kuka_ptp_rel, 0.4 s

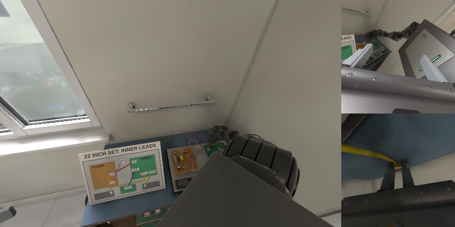R joints -13 53 7 58 -15 -27 -98, 331 -837 16, 34 -57 -75, 86 51 0, 17. L joints 40 52 -16 140 -43 37 -66, 309 128 534, -26 -96 -7, -90 21 38, 110. Torso joints 856. Base. Head -46 38. Camera 110 -62 785, 55 -57 -61, -72 -70 0

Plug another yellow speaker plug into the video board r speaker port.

R: PTP_REL {A1 -3.26, A2 0.77, A3 3.44, A4 4.66, A5 -1.89, A6 -2.57, A7 1.42}
R: GRIP(0.0)
L: PTP_REL {A1 -0.23, A2 0.11, A3 0.08, A4 0.08, A5 0.07, A6 0.04, A7 -0.12}
